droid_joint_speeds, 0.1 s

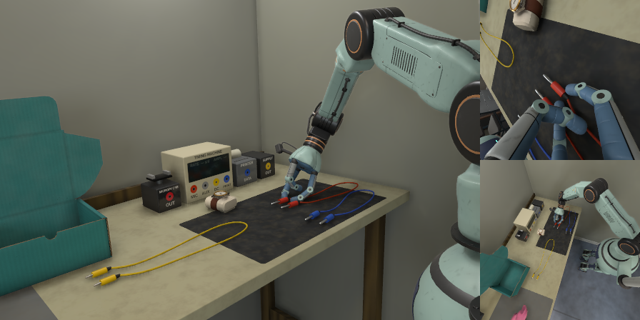R joints 32 57 72 -138 -70 -139, 527 -172 19, 9 63 -77, -9 -77 -64, 29, tips 0 28 103, 18 9 146, -17 9 146. Torso joints 290. Base. Camera -155 630 391, 71 -66 -24, -69 -73 -5

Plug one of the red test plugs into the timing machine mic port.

[0.00, 0.00, 0.00, 0.00, 0.00, 0.00, 0.92, 0.000, 0.000, 0.000, -0.061, -0.035, -0.060, 0.070, -0.053, -0.071, 0.000, 0.000, 0.000, 0.00]
